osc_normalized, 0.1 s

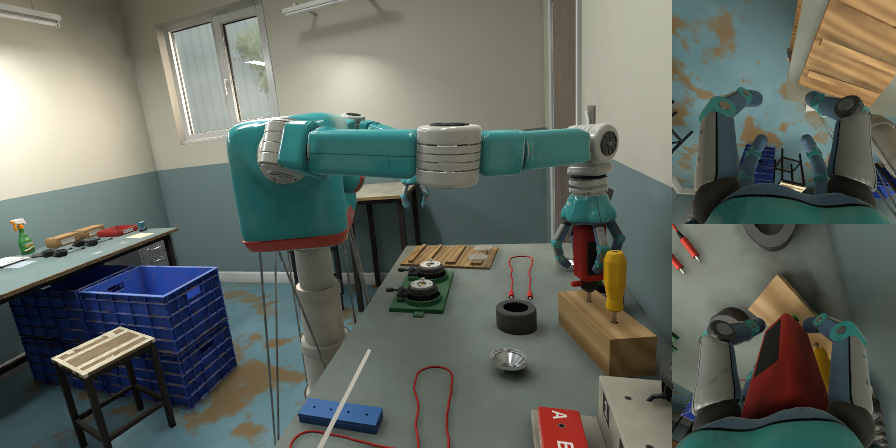R 577 -289 154, -1 -1 -100, 2 -100 1, 57, tips 0 -35 123, 36 0 123, 0 36 123, -36 0 123. L 310 400 152, -1 0 -100, 65 -76 -1, 64, tips 0 39 123, 39 0 123, 0 -38 123, -39 0 123. Base. Camera 232 -1069 453, -14 96 -23, 98 11 -13

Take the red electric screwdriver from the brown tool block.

[0.000, 0.000, 0.000, 0.000, 0.000, 0.000, 0.23, 0.000, 0.000, 0.000, 0.000, 0.000, 0.000, 0.000, 0.000, 0.000, 0.000, 0.000, 0.000, 0.000, 0.000, 0.000, 0.000, 0.000, 0.000, -0.02, 0.000, 0.000, 0.000, 0.000, 0.000, 0.000, 0.000, 0.000, 0.000, 0.000, 0.000, 0.000, 0.000, 0.000, 0.000]
